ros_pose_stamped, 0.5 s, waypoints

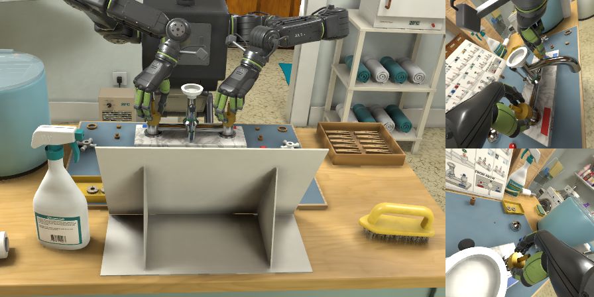R 493 -94 100, 1 0 -100, 69 -72 1, 30, tips 14 25 124, 24 68 125, 7 71 125, -9 41 57, -21 41 52. L 492 108 97, 1 -1 -100, -68 74 -1, 32, tips 20 -23 125, 24 -71 126, 5 -70 126, -9 -40 59, -22 -41 53. Base. Camera 1774 -72 744, -86 11 -50, 9 99 7
right_pose: {position: {x: 0.4932, y: -0.0936, z: 0.0998}, orientation: {x: 0.928, y: 0.372, z: 0.006, w: 0.002}}
right_gripper: {position: 0.0297}
right_thumb: {thumb_x: 0.0141, thumb_y: 0.0246, thumb_z: 0.1241}
right_index: {index_x: 0.0241, index_y: 0.0679, index_z: 0.1254}
right_middle: {middle_x: 0.0070, middle_y: 0.0709, middle_z: 0.1251}
right_ring: {ring_x: -0.0094, ring_y: 0.0410, ring_z: 0.0574}
right_little: {little_x: -0.0213, little_y: 0.0407, little_z: 0.0520}
left_pose: {position: {x: 0.4921, y: 0.1080, z: 0.0969}, orientation: {x: -0.363, y: 0.932, z: -0.003, w: 0.002}}
left_gripper: {position: 0.0323}
left_thumb: {thumb_x: 0.0197, thumb_y: -0.0232, thumb_z: 0.1246}
left_index: {index_x: 0.0244, index_y: -0.0711, index_z: 0.1257}
left_middle: {middle_x: 0.0047, middle_y: -0.0699, middle_z: 0.1255}
left_ring: {ring_x: -0.0094, ring_y: -0.0403, ring_z: 0.0589}
left_little: {little_x: -0.0215, little_y: -0.0407, little_z: 0.0535}
base: {forward: 0.0000, left: 0.0000, turn_left: 0.000}

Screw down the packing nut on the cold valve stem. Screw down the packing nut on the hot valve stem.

right_pose: {position: {x: 0.4920, y: -0.0948, z: 0.0982}, orientation: {x: 0.928, y: 0.372, z: 0.004, w: 0.002}}
right_gripper: {position: 0.0144}
right_thumb: {thumb_x: 0.0200, thumb_y: 0.0532, thumb_z: 0.1145}
right_index: {index_x: 0.0216, index_y: 0.0538, index_z: 0.1213}
right_middle: {middle_x: 0.0058, middle_y: 0.0544, middle_z: 0.1191}
right_ring: {ring_x: -0.0102, ring_y: 0.0436, ring_z: 0.0553}
right_little: {little_x: -0.0214, little_y: 0.0414, little_z: 0.0510}
left_pose: {position: {x: 0.4910, y: 0.1070, z: 0.0969}, orientation: {x: -0.648, y: 0.762, z: -0.003, w: -0.001}}
left_gripper: {position: 0.0387}
left_thumb: {thumb_x: 0.0194, thumb_y: -0.0199, thumb_z: 0.1243}
left_index: {index_x: 0.0243, index_y: -0.0740, index_z: 0.1256}
left_middle: {middle_x: 0.0057, middle_y: -0.0737, middle_z: 0.1254}
left_ring: {ring_x: -0.0094, ring_y: -0.0404, ring_z: 0.0602}
left_little: {little_x: -0.0210, little_y: -0.0403, little_z: 0.0548}
